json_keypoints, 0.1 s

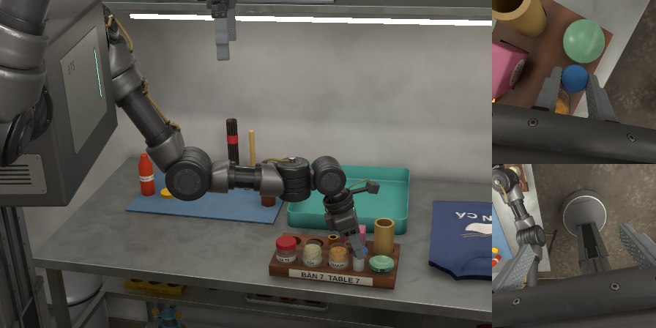R 385 33 657, 0 0 -100, 0 -100 0, 110. L 639 283 83, 35 1 -93, 4 -100 0, 32. Base. Camera 531 -1203 1004, -9 90 -42, 100 8 -5
{"right": {"points": [384.8, 32.7, 776.7, 384.9, 97.6, 656.6, 384.8, -32.4, 656.7]}, "left": {"points": [596.4, 281.1, 194.8, 640.1, 257.1, 82.7, 637.8, 308.5, 82.6]}, "base": [0.0, 0.0, 0.000]}

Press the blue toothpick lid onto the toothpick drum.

{"right": {"points": [385.1, 32.6, 776.6, 385.1, 97.5, 656.5, 385.0, -32.5, 656.6]}, "left": {"points": [596.3, 280.5, 191.0, 639.7, 261.5, 78.8, 637.8, 303.1, 78.8]}, "base": [0.2, 0.0, 0.000]}
